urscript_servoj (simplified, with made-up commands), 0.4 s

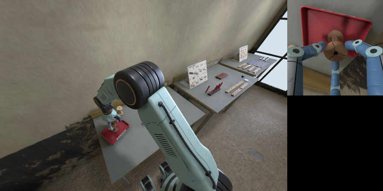R joints -18 31 96 -4 43 -72, 478 163 109, 1 1 -100, -5 100 1, 42, tips 0 -28 146, 26 15 146, -25 15 146. Torso joints 202. Base. Head -32 43. Camera 47 166 735, 62 -39 -68, -53 -85 0
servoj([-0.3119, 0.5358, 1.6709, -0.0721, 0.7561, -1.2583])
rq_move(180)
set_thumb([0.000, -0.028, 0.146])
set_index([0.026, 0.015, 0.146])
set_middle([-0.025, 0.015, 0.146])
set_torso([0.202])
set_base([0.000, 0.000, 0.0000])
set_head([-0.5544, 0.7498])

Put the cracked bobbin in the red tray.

servoj([-0.3098, 0.5673, 1.6760, -0.0751, 0.7168, -1.2567])
rq_move(205)
set_thumb([0.000, -0.013, 0.140])
set_index([0.006, 0.005, 0.138])
set_middle([-0.006, 0.005, 0.138])
set_head([-0.5527, 0.7503])
